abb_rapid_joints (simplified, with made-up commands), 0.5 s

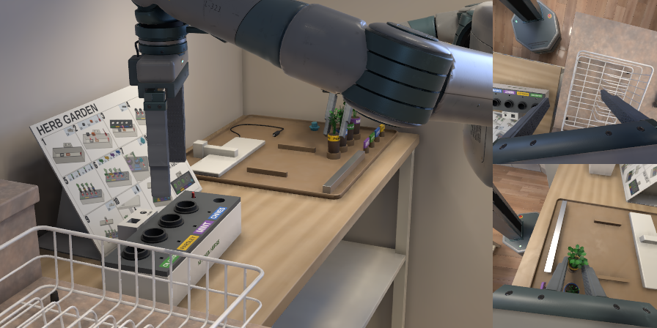R joints 104 106 -115 93 -59 75 -90, 356 -625 73, 20 53 -83, 94 -35 0, 33. L joints 113 52 -95 86 103 -104 35, 624 398 332, 0 0 -100, 0 100 0, 128. Torso joints 719. Base. Camera 440 1409 697, 7 -94 -33, -100 -7 -2
T_ROB_R: MoveAbsJ [103.7,105.9,-115.1,92.7,-59.4,75.4,-89.6], v10, fine, tool0;
T_ROB_R: g_MoveTo 32.6;
T_ROB_L: MoveAbsJ [112.8,52.3,-94.9,86.2,103.2,-104.0,35.0], v10, fine, tool0;
T_ROB_L: g_MoveTo 128.0;
Set_torso [718.9];
Set_base [0.0,0.0,0.0];

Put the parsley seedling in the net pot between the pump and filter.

T_ROB_R: MoveAbsJ [105.2,104.1,-106.9,104.2,-61.6,77.4,-73.2], v200, fine, tool0;
T_ROB_R: g_MoveTo 28.7;
T_ROB_L: MoveAbsJ [112.7,52.3,-95.0,86.2,103.1,-103.9,35.0], v10, fine, tool0;
Set_torso [720.0];
Set_base [0.0,0.1,0.0];
